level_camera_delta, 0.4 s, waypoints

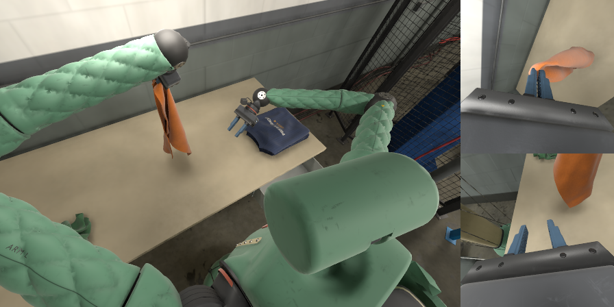R 86 772 661, -59 58 -57, -70 0 72, 40. L -199 454 600, -38 78 50, 56 62 -55, 4. Base. Camera 1828, 7 82 57, 100 -9 0

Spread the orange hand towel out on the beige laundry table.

R500500500500500500500 L496500515492529521496 B500500500
